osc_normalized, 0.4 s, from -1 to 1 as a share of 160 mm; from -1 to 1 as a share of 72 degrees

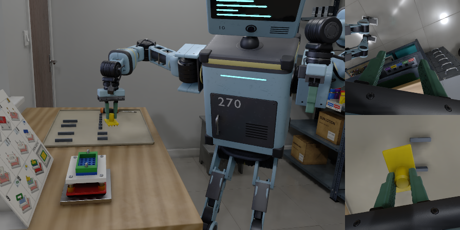R 205 -551 100, 0 0 -100, 73 -68 0, 23. L 380 246 295, 1 0 -100, 100 -1 1, 56. Base. Camera 1351 244 491, -88 -39 -26, -41 91 5

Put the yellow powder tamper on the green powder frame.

[0.515, 0.264, 0.095, -0.001, 0.002, -0.032, 0.77, 0.000, 0.000, 0.000, 0.000, 0.000, 0.000, -0.01, 0.000, 0.000, 0.000]
